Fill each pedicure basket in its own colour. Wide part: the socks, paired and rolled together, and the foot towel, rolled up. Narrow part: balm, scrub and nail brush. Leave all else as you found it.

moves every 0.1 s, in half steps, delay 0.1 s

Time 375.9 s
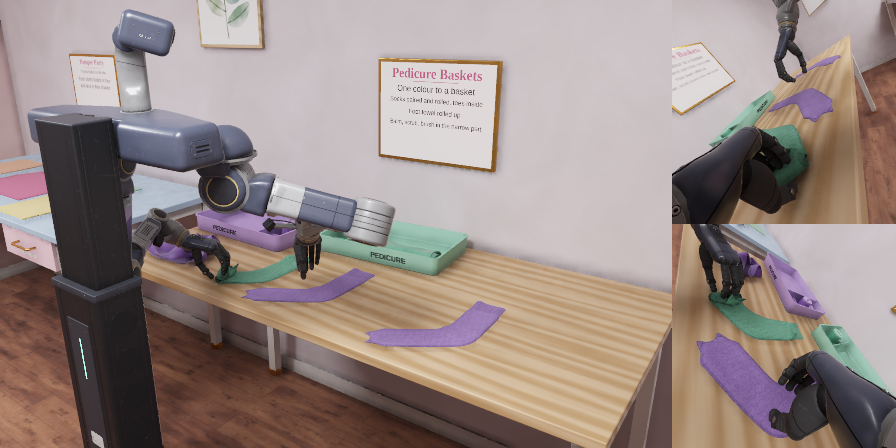C519 R473665639500600500487499599034t515522624i521572625m504571625r488571621l472574609e514599545 L405681676534594495406534503025t515473624i521433625m504433625r487433622l473430610e357654609

hold
hold
Lt500501501
hold
hold
L499502498
hold
Lt500502500
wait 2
L499504498t500495500i500505500m500505500r500506500l500505500
L504504499
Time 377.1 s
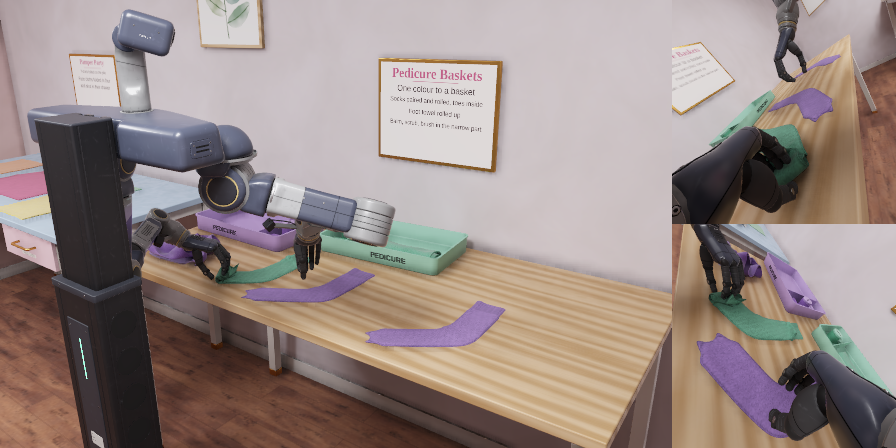C519 R473665639500600500487499599034t515522624i521572625m504571625r488571621l472574609e514599545 L406682676534594495406534503025t515473624i521433625m504433625r487433622l473430610e357654609

L506502498i500505500r500506500l500505500
L506500498t500496500i500505500m500505500r500506499l500506500
L504502499t500496500i500505500m500505500r500506500l500506500
L506502498t500496500i500506500r500506500l500506500
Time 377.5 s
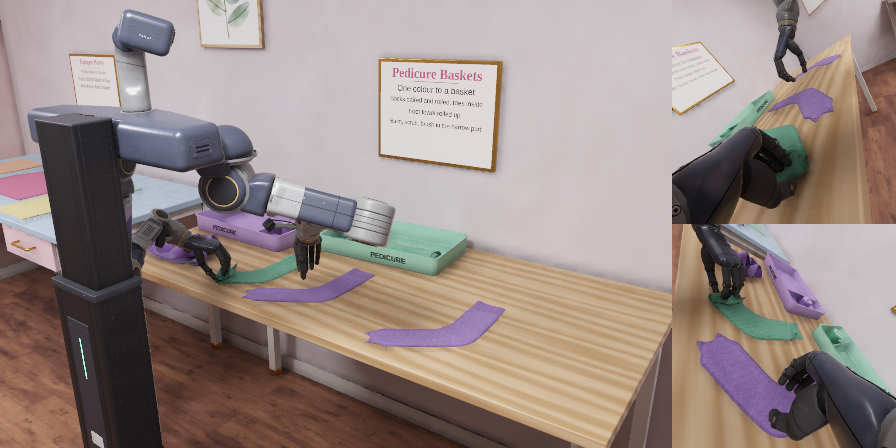C519 R473665639500600500487499599034t515522624i521572625m504571625r488571621l472574609e514599545 L407682676534594495406534503015t515468624i521438626m504438625r487439622l473436610e357654609

L506502498t500495500i500506500m500505500r501505500l500506500
L504502499t500495500i500506500m500505500r501506499l500506500
L504502499t500495500i500507500r500506499l500506500
L501500497t500494500i500507499m500505500r500506500l500506500
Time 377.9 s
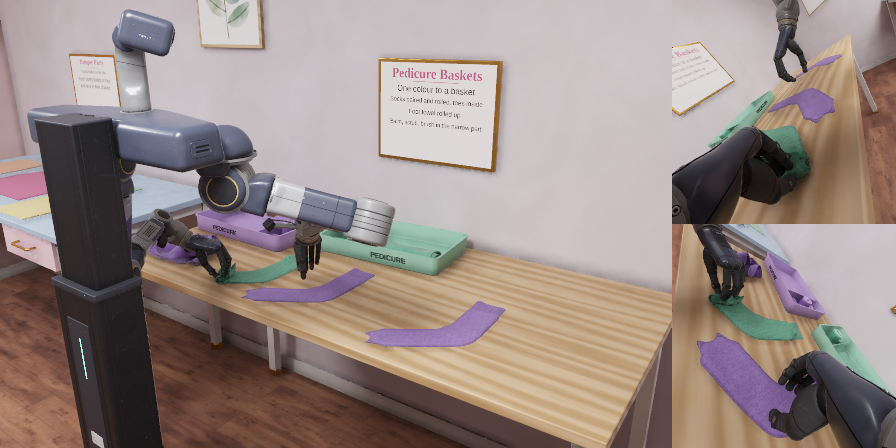C519 R473665639500600501487499599034t515522624i521572625m504571625r488571621l472574609e514599545 L408682676534594495406534503005t515464625i521444626m504444625r488446622l472444610e357654609

Lt500492499i500508498m500505500r500505500l500505499
L497504499t500491499m500505500
Lt500495498m500506499
Lt500490497m500503498
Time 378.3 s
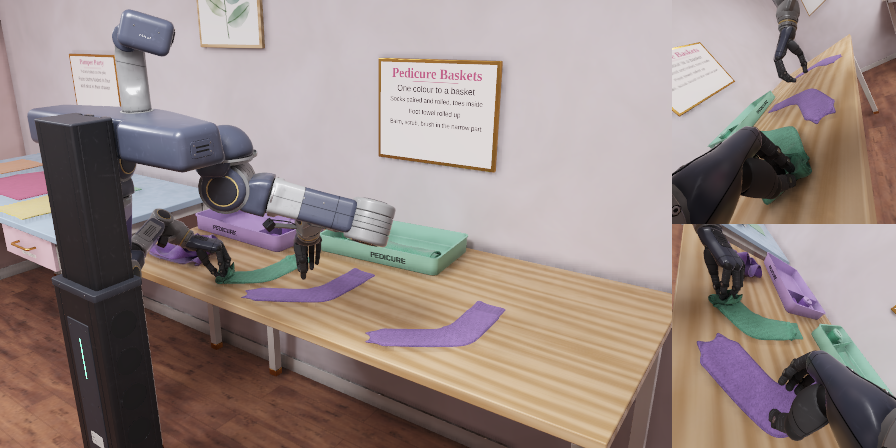C519 R473665639500600501487499599034t515522624i521572625m504571625r488571621l472574609e514599545 L408682676534594495406534504000t515463626i522449626m504447626r487451622l472451609e357654609

Lt501481493i498510496m501505497
Lt502472489i498514494m501507496
Lt503470488i498515494
hold
L497500499500500500500
L500498500501500502500t503474489i494512495m501508496
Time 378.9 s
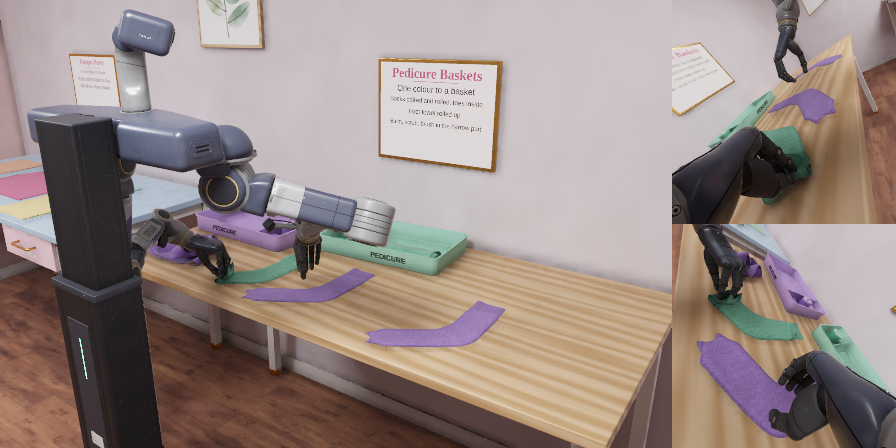C519 R473665639500600501487499599034t515522624i521572625m504571625r488571621l472574609e514599545 L408682676534594495406534504000t514459625i526452625m504448626r487452622l472451609e357654609

L502498499499498504500i494511495
L502494499501498508500
L502490499501500510500i496513494r500501500
L504486499501500508500
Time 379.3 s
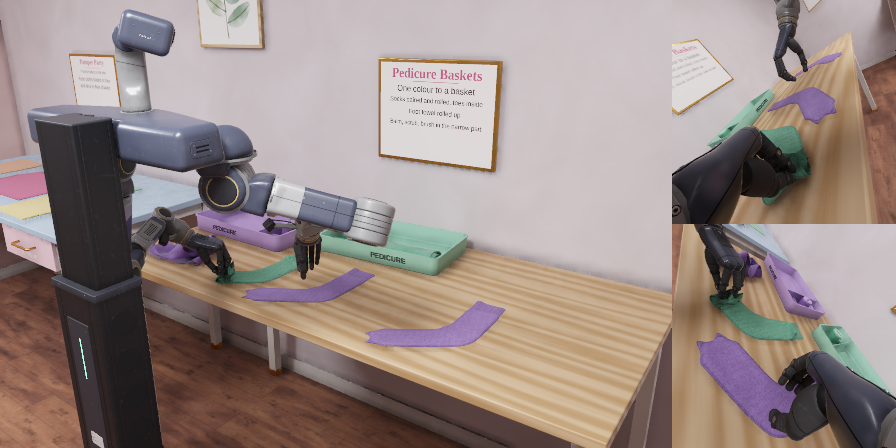C519 R473665639500600500487499599034t515522624i521572625m504571625r488571621l472574609e514599545 L409681676531595495405531503000t513459625i524451625m504448626r487452622l472451609e357654609

L504486499501500508500
L504488499501500510500
L506488498501500510500
L506490498501500510500
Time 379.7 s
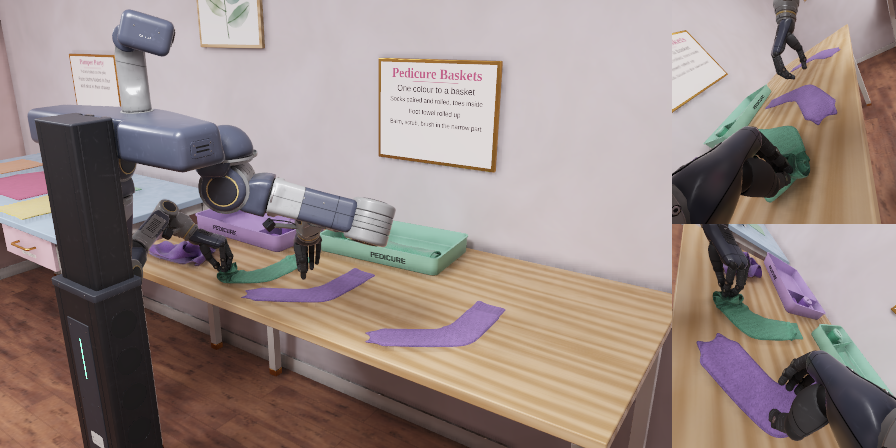C519 R473665639500600500487499599034t515522624i521572625m504571625r488571621l472574609e514599545 L409678676524597496403524503000t509458624i518449626m503446626r487453622l472451609e357655611

L506490498501500510500
L508492498501500508500
L508492498501500508500
L506492500499500511500
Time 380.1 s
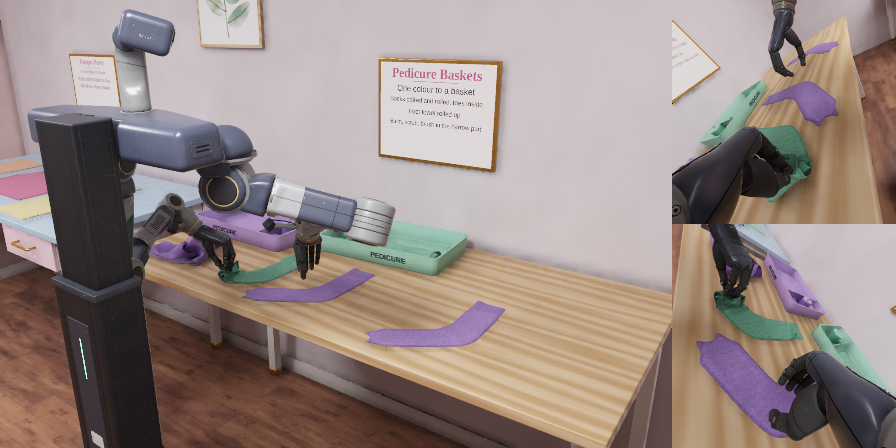C519 R473665639500600500487499599034t515522624i521572625m504571625r488571621l472574609e514599545 L411677676517598496402517503000t509457624i518449626m503446627r487453622l472451609e357655613

L506492500501500510500
L506492498501500508500
L503494497500500506500
L504494499499500504500
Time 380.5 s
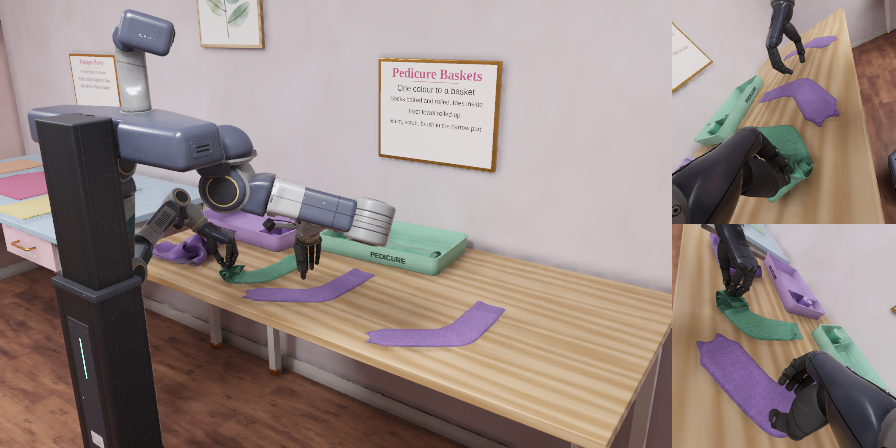C519 R473665639500600500487499599034t515522624i521572625m504571625r488571621l472574609e514599545 L412675676510599496401510503000t509457624i518449626m503446627r487453622l472451609e358655616

L502496499501500504500
hold
hold
hold
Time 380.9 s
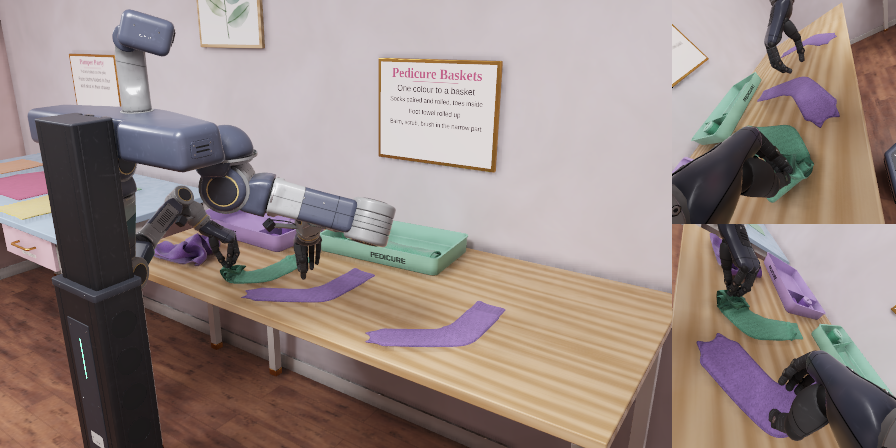C519 R473665639500600500487499599034t515522624i521572625m504571625r488571621l472574609e514599545 L413675676507600497400507503000t509457624i518449626m503446627r487453622l472451609e359655617

L504496499499500503500
L508494499500500506500
L512490498501498508500
L514486498501498510500
L516486499502498512500
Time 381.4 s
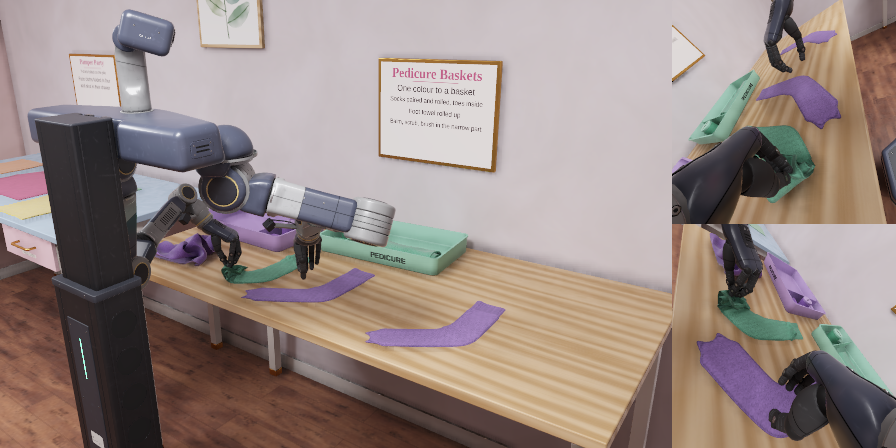C519 R473665639500600500487499599034t515522624i521572625m504571625r488571621l472574609e514599545 L415673676503600496400503503000t509457624i518449626m503446627r487453622l472451609e359655619

L518488498500500513500
L516488499500500513500
L516488499500498513500
L516490499501498510500
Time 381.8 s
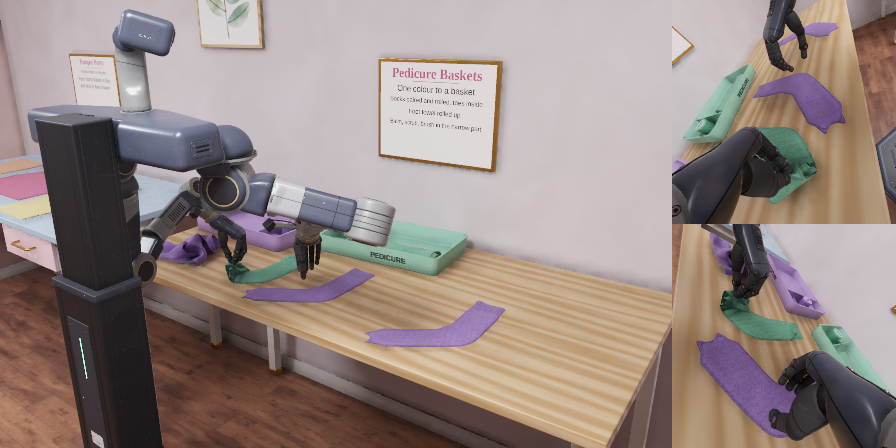C519 R473665639500600500487499599034t515522624i521572625m504571625r488571621l472574609e514599545 L418671676493600497400493502000t509457624i518449626m503446627r487453622l472451609e362655624

L514494498501498510500
L514498498500498513500
L514500498500498513500
L514502498499498511500
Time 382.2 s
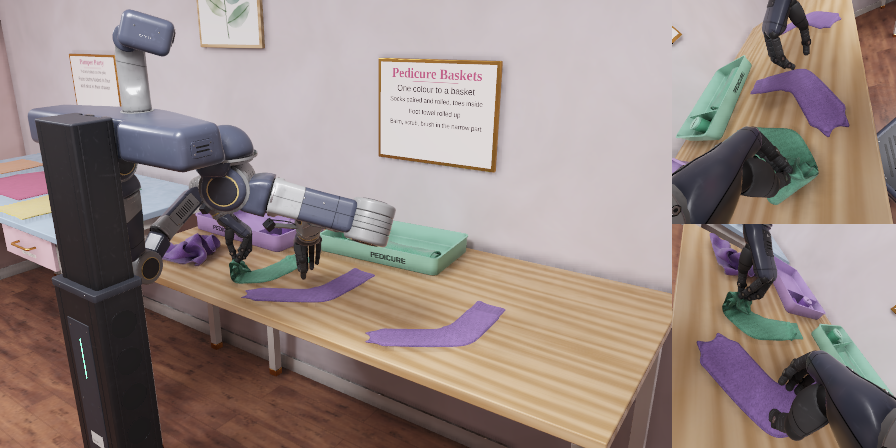C519 R473665639500600501487499599034t515522624i521572625m504571625r488571621l472574609e514599545 L422669676485599496401485500000t509457624i518449626m503445627r487453622l472451609e365654629

L512502498499496511500
L512502498501496510500
L512500498502498512500
L513502500500498513500
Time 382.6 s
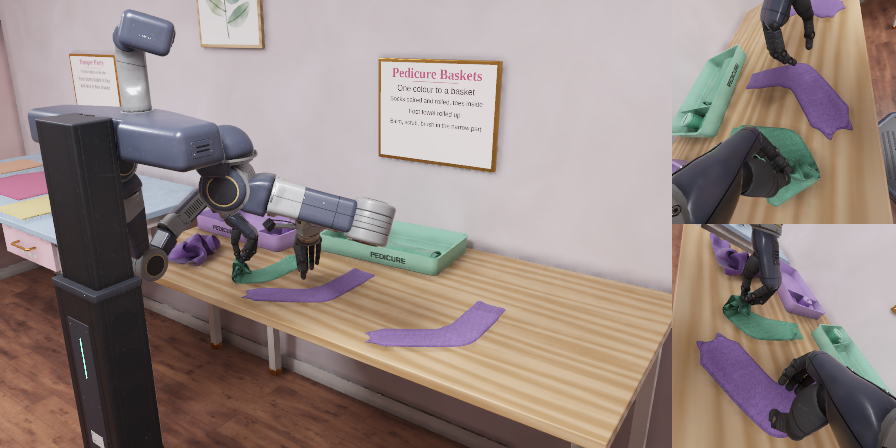C519 R473665639500600500487499599034t515522624i521572625m504571625r488571621l472574609e514599545 L425670676476597496403476498000t509457624i518449626m503445627r487453622l472451609e368653632

L515504500499496511500
L514506498499496511500
L513508500501496510500
L513510500501494510500
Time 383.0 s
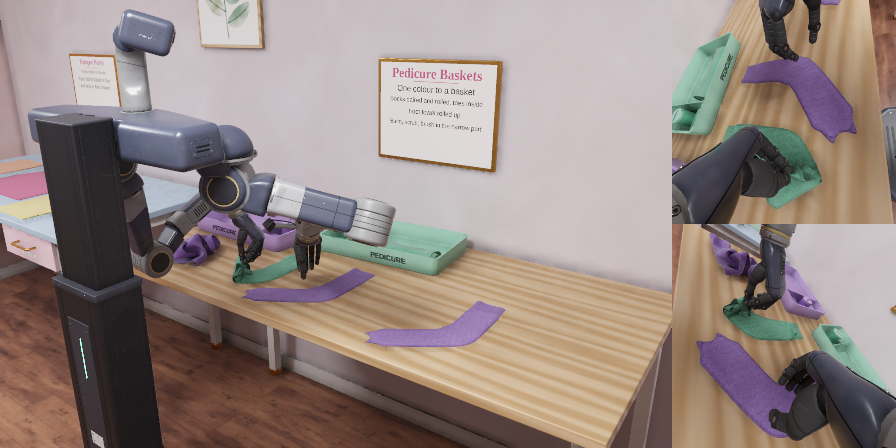C519 R473665639500600500487499599034t515522624i521572625m504571625r488571621l472574609e514599545 L427671676468594495406467496000t509457624i518448626m503445627r487453622l472451609e371652635

L515510500499494511500
L515512500499494511500
L515514500501494510500
L513516500501496508500
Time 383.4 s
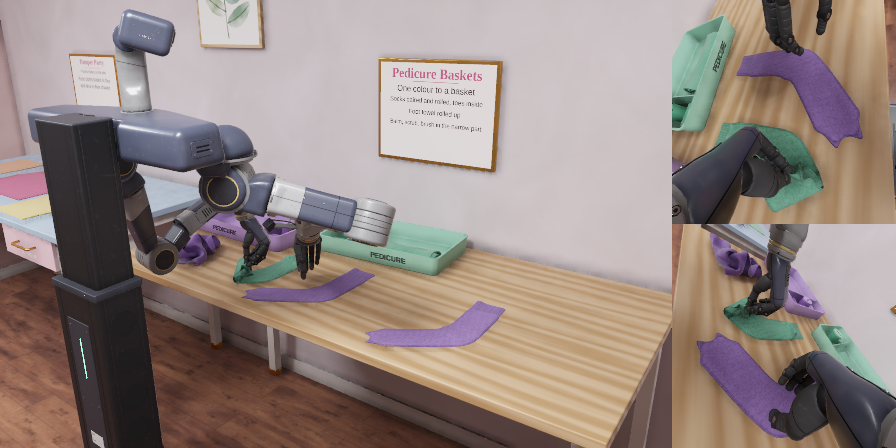C519 R473665639500600501487499599034t515522624i521572625m504571625r488571621l472574609e514599545 L431673676460591493409459492000t509457624i518448626m503445627r487453622l472451609e374651638

L510518499499496504500
L506516500499496503500
L502512499499498503500
hold
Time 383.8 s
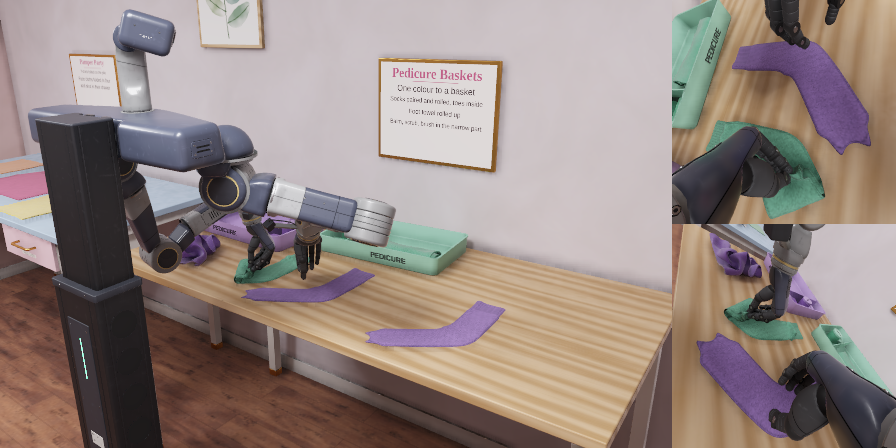C519 R473665639500600501487499599034t515522624i521572625m504571625r488571621l472574609e514599545 L433677676456589491411455489000t509457624i518448626m503445627r487453622l472451609e376650639

hold
hold
L502500499501500497500t508480492i502514495m501509496r500498500l500498501
L504500501503500495500t507493496i503504498m501501497r500492500l499493501
Lt506509500i502491500m500492499r500485500l499486501
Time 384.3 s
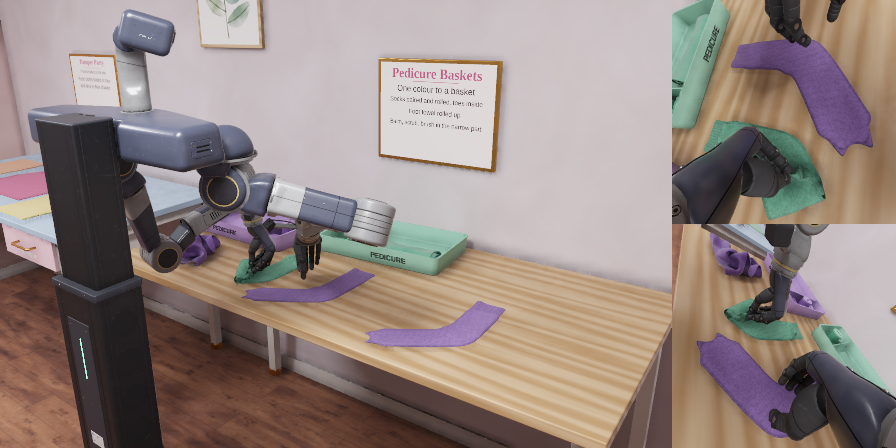C519 R473665639500600501487499599034t515522624i521572625m504571625r488571621l472574609e514599545 L433678676456589491411455489000t509457624i518448626m503445627r487453622l472451609e376650639

Lt505514500i501486500m500489499r500484500l500483500
Lt505516501i501484500m500489500l501489500
Lt501510501i501491500m500495500r500494500l501494499
Lt500503501i500497500
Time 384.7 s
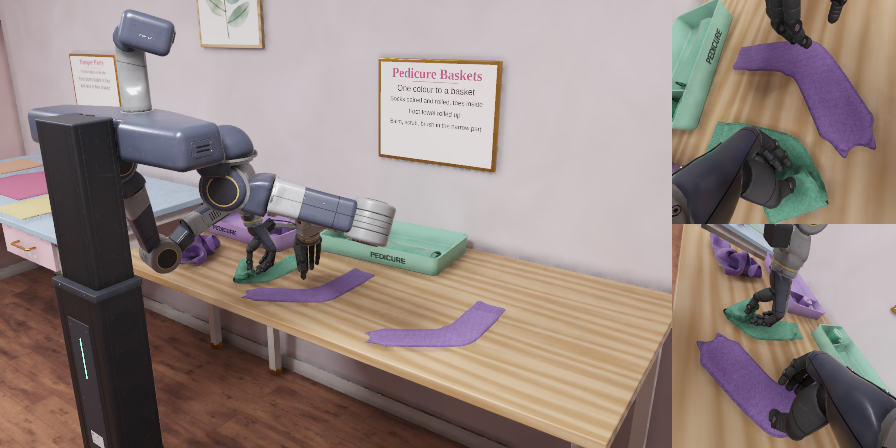C519 R473665639500600501487499599034t515522624i521572625m504571625r488571621l472574609e514599545 L434678676457590492411457489018t515469624i521437626m504436626r487437622l472434610e376650638

Lt499499500i500501500
Ll500499500
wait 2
L499494498501500497500t500504500i500496500m500496500r500496500l500496500
L501490497500502494500t500508500i500492500m500492500r500492500l500492500
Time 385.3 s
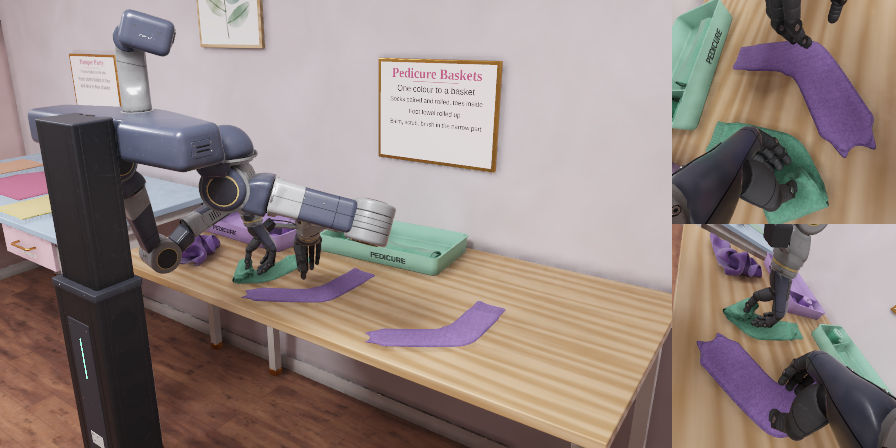C519 R473665639500600501487499599034t515522624i521572625m504571625r488571621l472574609e514599545 L434678676457590492411457489022t515472624i521435626m504434626r487434622l472432609e376650638

L503484497500502487500
L502480499501502485500
L502480499501502483500
L497484499501502483500
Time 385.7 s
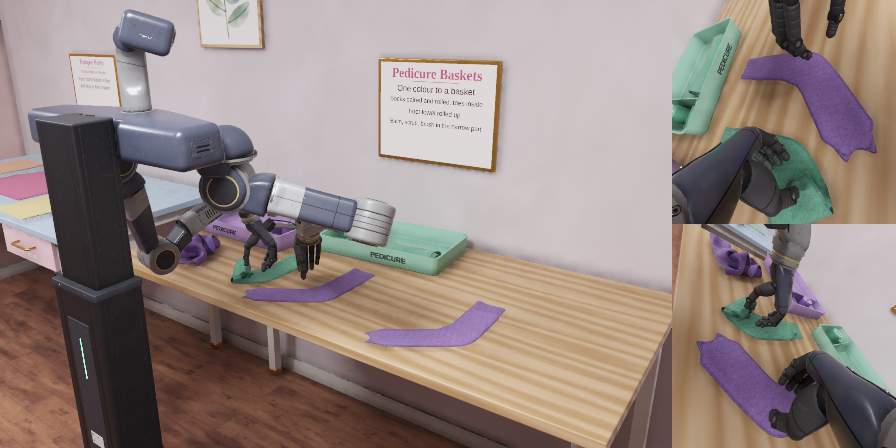C519 R473665639500600501487499599034t515522624i521572625m504571625r488571621l472574609e514599545 L435675676466594493407465490038t515479624i521427626m504427626r487426622l472425609e375651637

L493486498501502483500
L487486500501502483500
L485486499501504483500
L485488499501504485500
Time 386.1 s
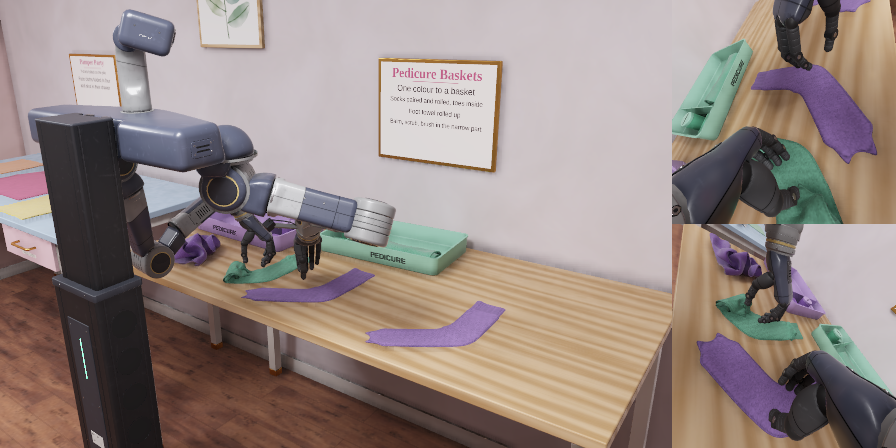C519 R473665639500600501487499599034t515522624i521572625m504571625r488571621l472574609e514599545 L434672676478597494403478491038t515479624i521427626m504426626r487426622l472424609e371652634

L485488500501502485500
L485488500501502483500
L485488499501504483500
L485490499501504483500
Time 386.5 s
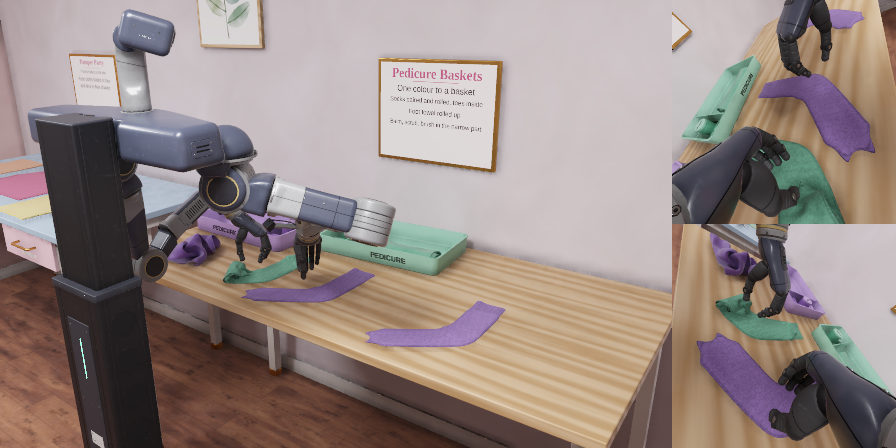C519 R473665639500600500487499599034t515522624i521572625m504571625r488571621l472574609e514599545 L432669676490599496401490494038t515479624i521427626m504426626r487426622l472424609e368653631

L483494499501502483500
L481498500501502483500
L479502500500502485500
L479502500500502485500
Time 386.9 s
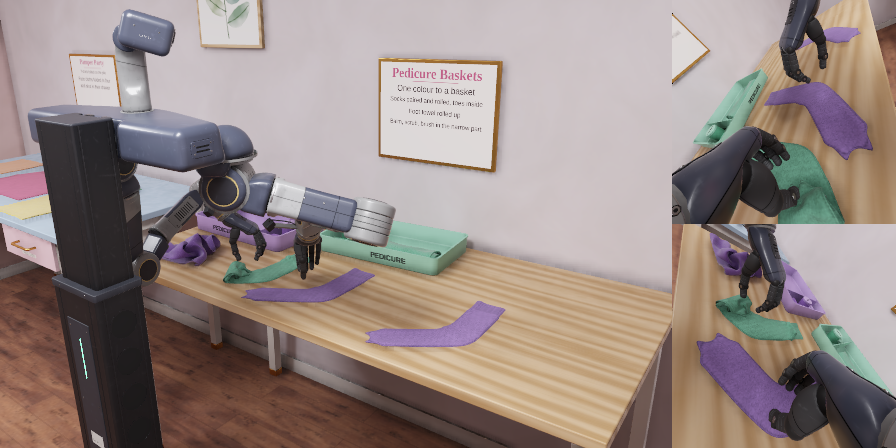C519 R473665639500600500487499599034t515522624i521572625m504571625r488571621l472574609e514599545 L429668676503600497400503496038t515479624i521427626m504426626r487426622l472424609e364654626

L481502500501502483500
L481502500501502483500
L479502500501502483500
L479502500501502483500
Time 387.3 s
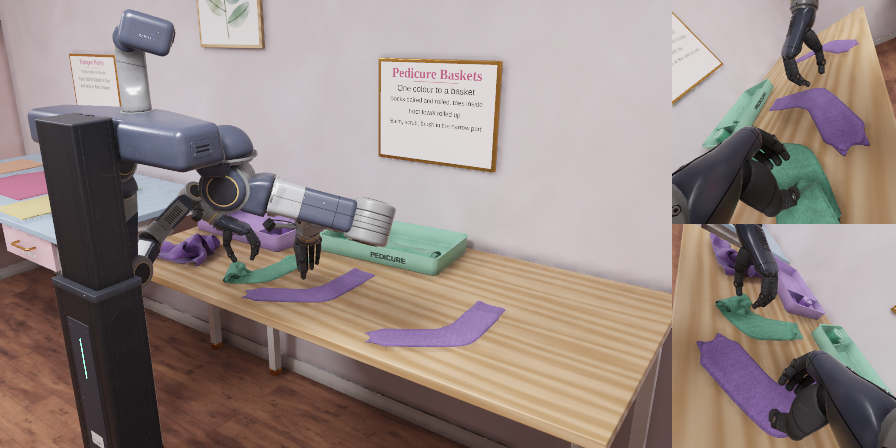C519 R473665639500600500487499599034t515522624i521572625m504571625r488571621l472574609e514599545 L426669676515599497401515497038t515479624i521427626m504426626r487426622l472424609e360655620

L483502499500500485500
L485502499500500487500
L487502500501502491500
L491502499500502494500
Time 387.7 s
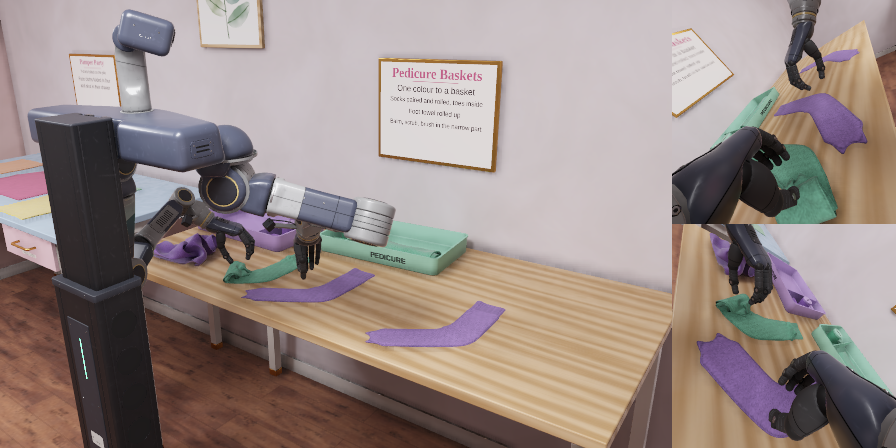C519 R473665639500600500487499599034t515522624i521572625m504571625r488571621l472574609e514599545 L423669676526597497403525498038t515479624i521427626m504426626r487426622l472424609e358655615

hold
hold
hold
L481508500499500498500
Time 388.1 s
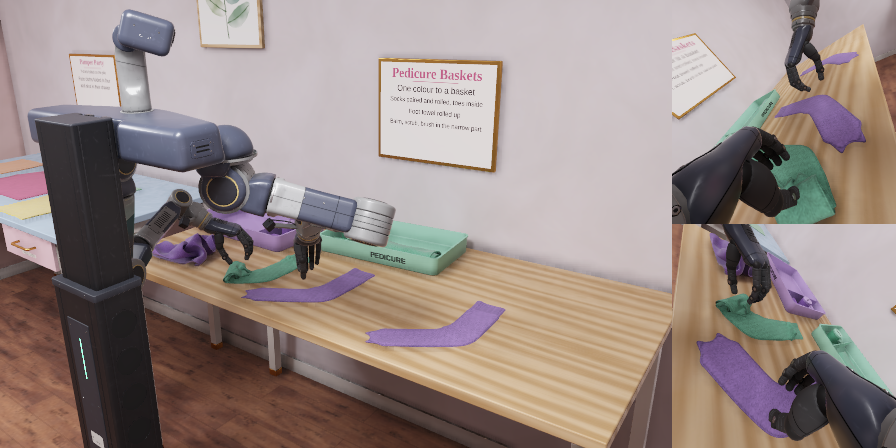C519 R473665639500600500487499599034t515522624i521572625m504571625r488571621l472574609e514599545 L422669676527596497404527499038t515479624i521427626m504426626r487426622l472424609e358655614

L462520499501502496500
L458528499500502494500
L462530499500502494500
L479536500500502494500
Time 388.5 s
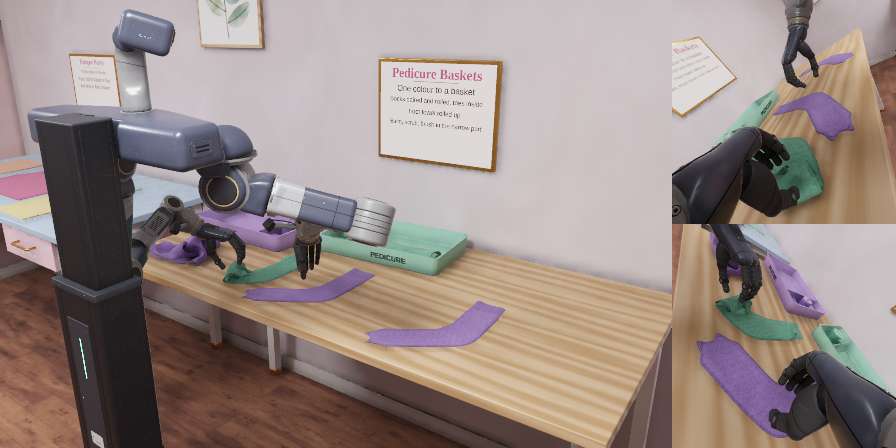C519 R473665639500600501487499599034t515522624i521572625m504571625r488571621l472574609e514599545 L416674676531595497405531500038t515479624i521427626m504426626r487426622l472424609e357655611

L494542500500500494500
L499528498
L497508499499500498500
L497500499
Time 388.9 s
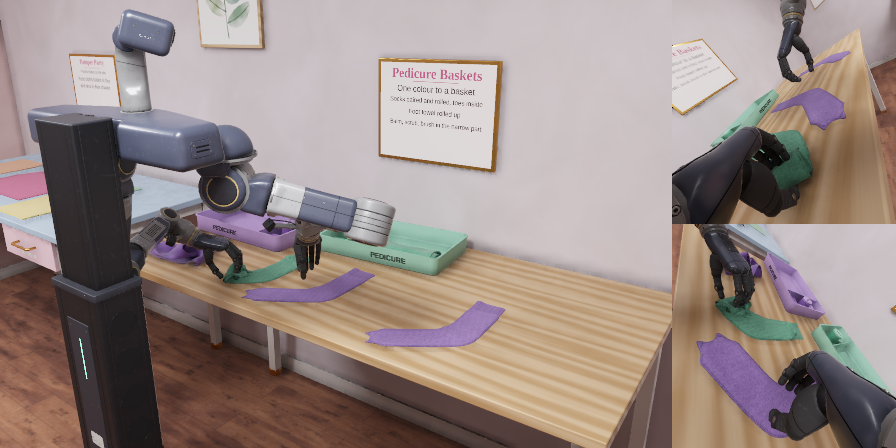C519 R473665639500600500487499599034t515522624i521572625m504571625r488571621l472574609e514599545 L414681676534594497406534500038t515479624i521427626m504426626r487426622l472424609e356654608

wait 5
L499500498
hold
hold
L500500500
hold
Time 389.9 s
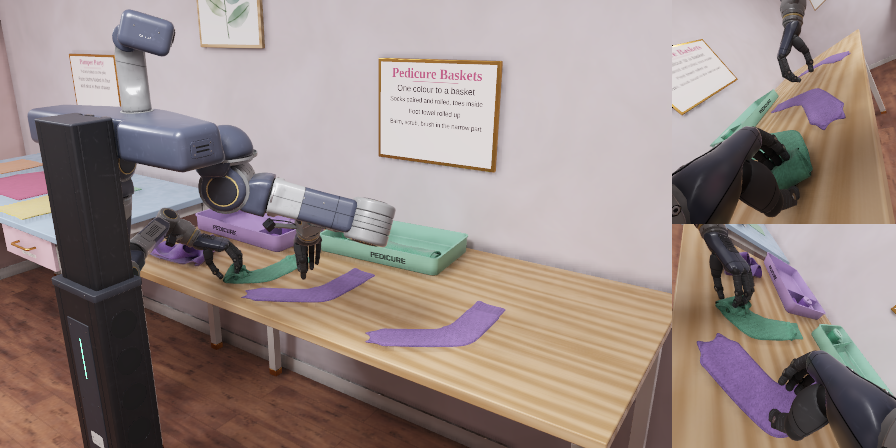C519 R473665639500600500487499599034t515522624i521572625m504571625r488571621l472574609e514599545 L414681676534594496406534500038t515479624i521427626m504426626r487426622l472424609e356654608

hold
L497500499
hold
L497502499
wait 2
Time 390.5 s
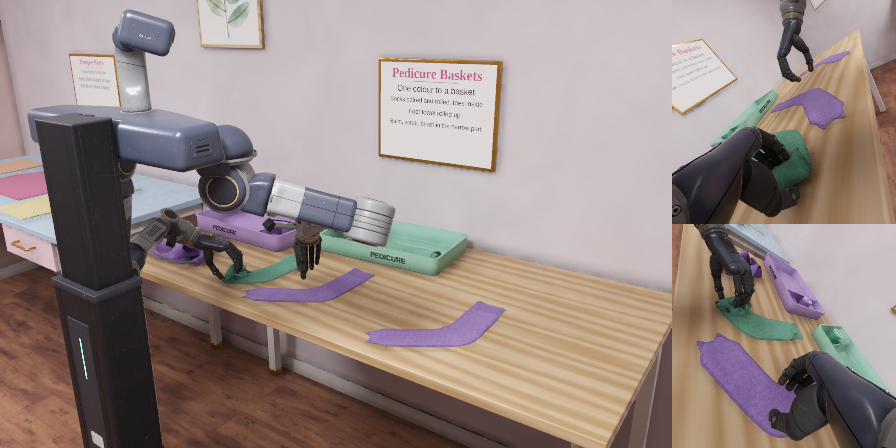C519 R473665639500600500487499599034t515522624i521572625m504571625r488571621l472574609e514599545 L414681676534594496406534500038t515479624i521427626m504426626r487426622l472424609e356654609

hold
hold
L499502498
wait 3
Lt501501501
hold
hold
Lt501502500
Lt500494500i500506500m500506500r500505500l500506500
L504502499
L506502498i500506500m500506500r500505500
L504500499t500494500i500506500m500506500r500505500l500505500
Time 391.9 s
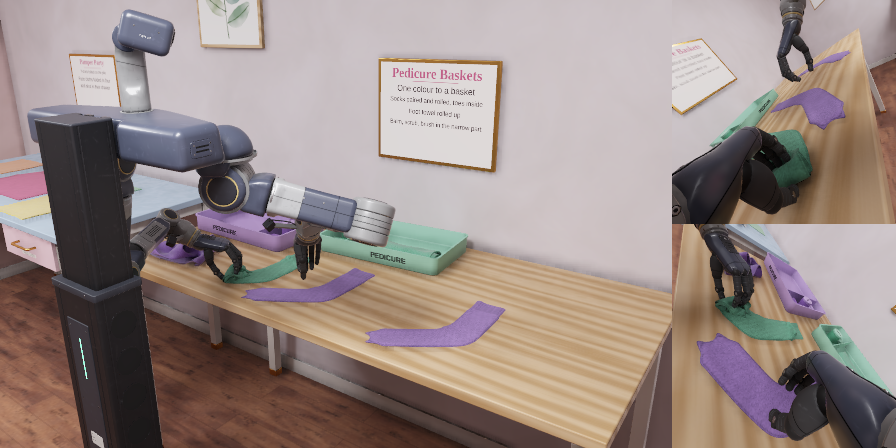C519 R473665639500600500487499599034t515522624i521572625m504571625r488571621l472574609e514599545 L414681676534594496406534500030t515475625i521431626m504430626r487430622l472429609e356654609

L504500499t500495500i500506500m500506500r500505500l500505500
L504500499t500495500i500506500m500506500r500505500l500505500
L504500499t500494500i500506500m500506500r500506500l500505500
L504500499t500494500i500506500m500506500r500506500l500505500
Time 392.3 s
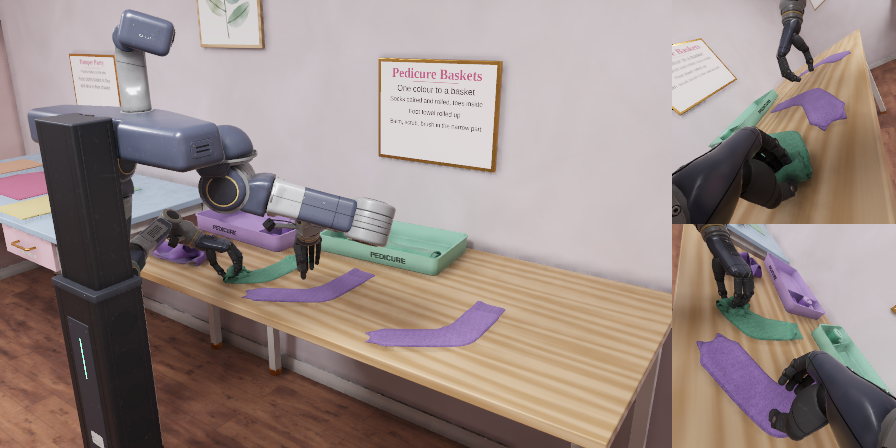C519 R473665639500600500487499599034t515522624i521572625m504571625r488571621l472574609e514599545 L416681676534594496406534500017t515470625i521438626m504437626r487435622l472434609e356654609

L504500499t500494499i500506499m500506499r500506500l500505500
L504500499t500493499i500507499m500507499r500506500l501505500
L504502499t500493499i500507499m500507499r500506500l501505500
L504502499r500506500l500505500
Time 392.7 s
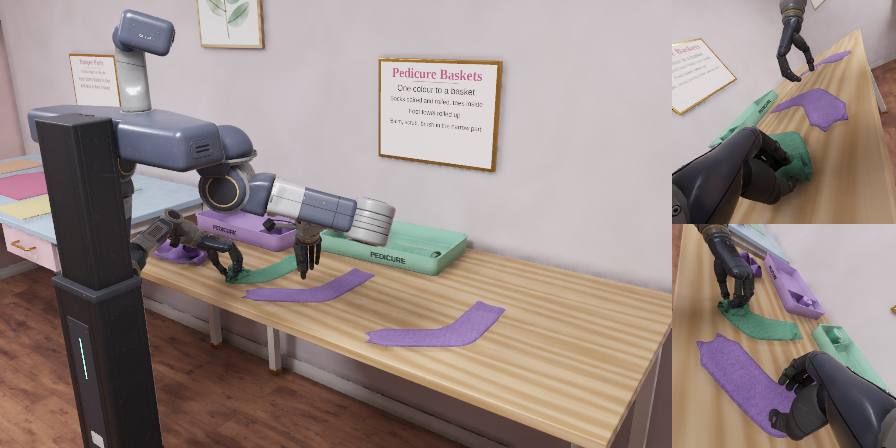C519 R473665639500600500487499599034t515522624i521572625m504571625r488571621l472574609e514599545 L417682676534594496406534500008t515466625i521443626m504443626r487442622l472440609e356654609

L504500499t500498499i499507499m500507499r500506499l500505500
L502500499i499507499m501507499r500507499l500505500
Li499508498m501507499l500505500
Lt501489497i500505498m501503498l500505500
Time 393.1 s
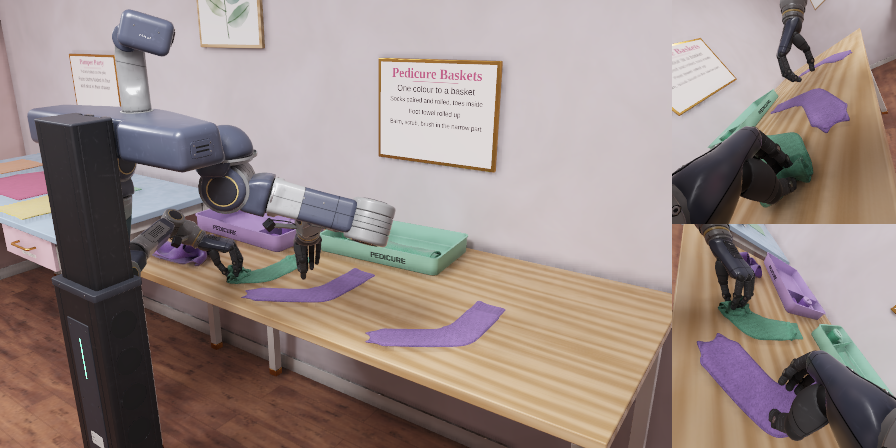C519 R473665639500600501487499599034t515522624i521572625m504571625r488571621l472574609e514599545 L418681676534594496406534500006t515468626i521447626m503447627r487449622l472447609e356654609

Lt501480494i499508497m500505497
Lt502471490i499512495m500506496
Lt503471489i498514494m501508496
Lm501508496
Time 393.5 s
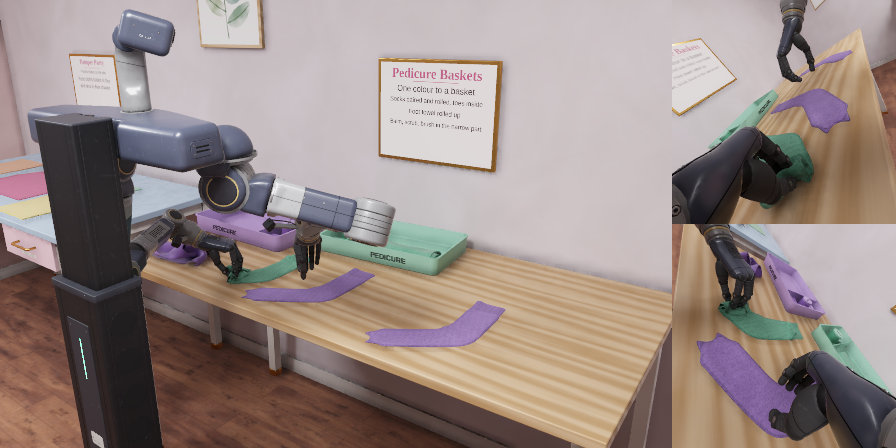C519 R473665639500600500487499599034t515522624i521572625m504571625r488571621l472574609e514599545 L418681676534594496406534500004t515466625i522447626m503448626r487451622l472451609e356654609

hold
hold
L500496500501500502500
L500492500500500506500
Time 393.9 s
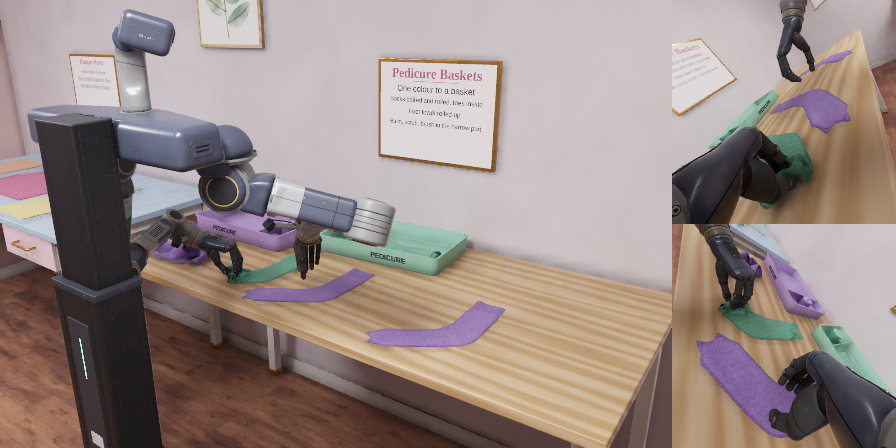C519 R473665639500600501487499599034t515522624i521572625m504571625r488571621l472574609e514599545 L418681676534594496406534500003t515465625i520447626m504448626r487451622l472452609e356654609

L502488499501500508500
L502482499501500510500
L504480499499500511500
L506480500499500511500
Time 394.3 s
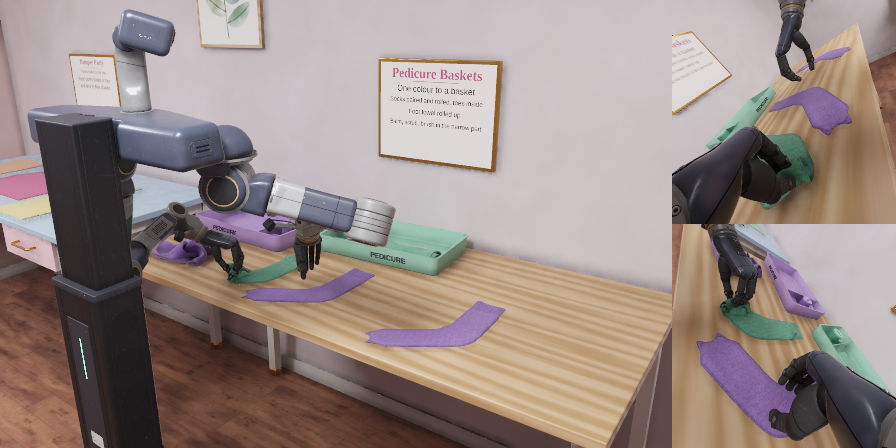C519 R473665639500600500487499599034t515522624i521572625m504571625r488571621l472574609e514599545 L418679676528596497404528500003t515465625i520447626m504448626r487452622l472452609e356655611

L508482499501498510500
L508482499502498512500
L510482499500498513500
L511484501499498511500
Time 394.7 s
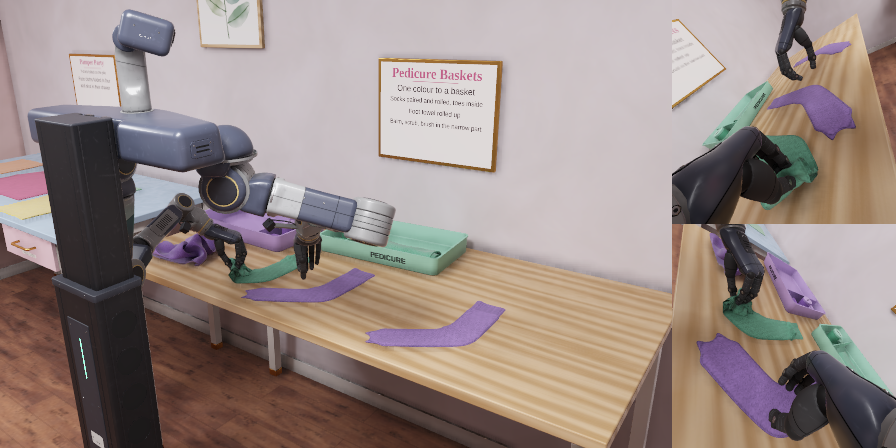C519 R473665639500600500487499599034t515522624i521572625m504571625r488571621l472574609e514599545 L420675676519598497402519499003t515465625i520447626m504448626r487452622l472452609e357655614

L513484500499498511500
L513484500501498510500
L510486499501498508500
L506490500501498508500
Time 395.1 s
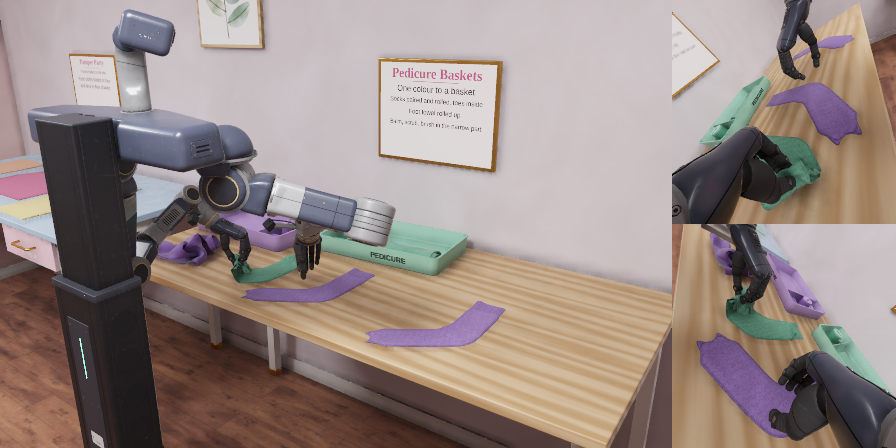C519 R473665639500600500487499599034t515522624i521572625m504571625r488571621l472574609e514599545 L423672677511599497401511498003t515465625i520447626m504448626r487452622l472452609e359655618

L504492501500498506500
L504494499499500504500
hold
hold
